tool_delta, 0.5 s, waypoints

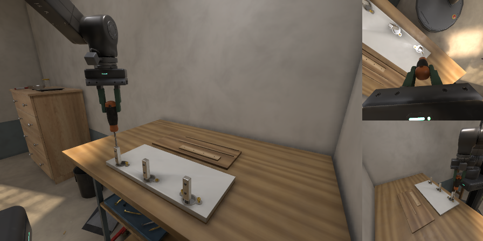R -224 110 520, 0 100 0, -99 0 -14, 32. Base. Camera 1120, 0 28 96, 100 1 0

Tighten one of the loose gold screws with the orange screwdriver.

R499499499500500374491 B499500500
